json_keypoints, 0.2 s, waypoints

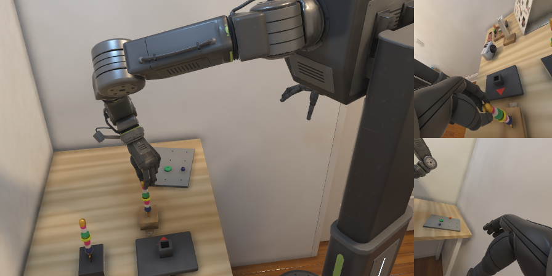R 280 -142 206, 19 47 -86, 91 25 34, 81, tips 13 -10 103, 18 89 104, 3 90 105, -11 90 102, -24 88 86. L 340 379 145, 0 0 -100, 100 6 0, 11, tips 12 -29 104, 20 -54 106, 5 -49 105, -8 -35 48, -18 -34 44. Base. Camera -451 785 882, 65 -51 -57, -62 -78 -1
{"right": {"points": [257.4, -199.3, 308.8, 234.8, -155.0, 188.6, 325.9, -129.7, 222.9], "thumb": [12.6, -10.4, 103.3], "index": [17.7, 89.0, 104.3], "middle": [3.3, 89.6, 105.3], "ring": [-10.5, 89.9, 102.2], "little": [-23.6, 87.9, 85.7]}, "left": {"points": [339.8, 378.9, 264.7, 355.1, 379.9, 144.7, 324.5, 378.0, 144.7], "thumb": [12.3, -28.6, 104.3], "index": [20.1, -54.4, 105.9], "middle": [5.1, -49.5, 105.0], "ring": [-8.3, -35.2, 48.4], "little": [-18.3, -34.2, 43.8]}, "base": [0.0, 0.0, 0.000]}

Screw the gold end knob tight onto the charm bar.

{"right": {"points": [257.2, -199.0, 308.8, 234.6, -154.7, 188.6, 325.8, -129.4, 222.9], "thumb": [12.5, -10.3, 103.3]}, "left": {"points": [340.2, 379.4, 264.4, 354.5, 391.3, 144.4, 325.7, 367.7, 144.5], "thumb": [12.2, -24.6, 104.3], "index": [20.1, -58.0, 105.9], "middle": [5.1, -53.5, 105.0], "ring": [-8.5, -35.1, 49.3], "little": [-18.2, -34.2, 44.1]}, "base": [0.2, 0.0, 0.000]}
